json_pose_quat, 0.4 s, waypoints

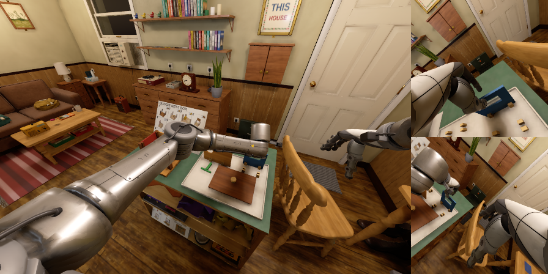R 535 -345 345, 0 0 -100, 100 0 0, 104, tips 9 -10 133, 25 112 135, 7 113 135, -11 113 131. L 763 -160 150, 8 -2 -100, -98 20 -8, 11, tips 15 -32 134, 17 -70 135, 7 -47 80, -11 -44 71. Base. Head 11 37. Camera 141 14 681, 78 16 -61, 20 -98 0
{"right": {"position": [0.535, -0.345, 0.345], "rotation": [0.001, -0.707, -0.707, 0.000], "gripper": 0.104, "thumb": [0.009, -0.010, 0.133], "index": [0.025, 0.112, 0.135], "middle": [0.007, 0.113, 0.135], "ring": [-0.011, 0.113, 0.131]}, "left": {"position": [0.763, -0.160, 0.150], "rotation": [0.024, -0.633, 0.773, -0.035], "gripper": 0.011, "thumb": [0.015, -0.032, 0.134], "index": [0.017, -0.070, 0.135], "middle": [0.007, -0.047, 0.080], "ring": [-0.011, -0.044, 0.071]}, "base": [0.000, 0.000, 0.000], "head": [0.199, 0.649]}

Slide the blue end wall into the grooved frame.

{"left": {"position": [0.766, -0.160, 0.131], "rotation": [0.025, -0.633, 0.773, -0.035], "gripper": 0.010, "thumb": [0.015, -0.031, 0.134], "index": [0.016, -0.071, 0.135]}, "head": [0.197, 0.651]}
